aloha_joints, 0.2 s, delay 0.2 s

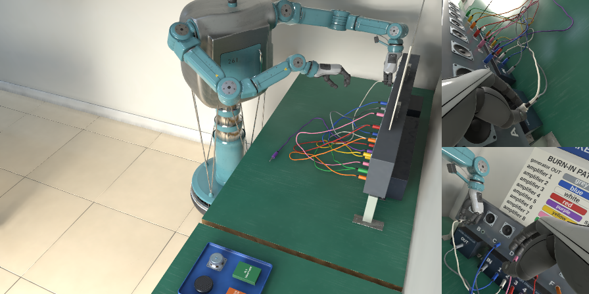R joints 65 -10 -72 85 23 -47 46, 451 281 253, 14 52 -84, 59 64 49, 24, tips 15 27 124, 21 67 125, 4 66 125. L joints 33 72 -14 71 87 -82 -65, 431 587 165, -12 28 -95, -63 72 28, 8, tips 15 -36 124, 20 -58 125, 4 -59 124. Torso joints 294. Base. Camera 1545 -815 1114, -70 35 -62, 47 88 -4
[0.574, 1.264, -0.253, 1.242, 1.525, -1.432, -1.142, 0.08, 0.015, -0.036, 0.124, 0.020, -0.058, 0.125, 0.004, -0.059, 0.124, 1.143, -0.178, -1.249, 1.477, 0.394, -0.812, 0.806, 0.25, 0.015, 0.027, 0.124, 0.021, 0.067, 0.125, 0.004, 0.066, 0.125, 0.294, 0.000, 0.000, 0.000]

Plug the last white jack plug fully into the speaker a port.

[0.542, 1.276, -0.237, 1.259, 1.541, -1.413, -1.139, 0.10, 0.015, -0.035, 0.124, 0.020, -0.059, 0.125, 0.004, -0.060, 0.124, 1.143, -0.178, -1.249, 1.477, 0.394, -0.812, 0.806, 0.25, 0.015, 0.027, 0.124, 0.021, 0.067, 0.125, 0.004, 0.066, 0.125, 0.294, 0.000, 0.000, 0.000]
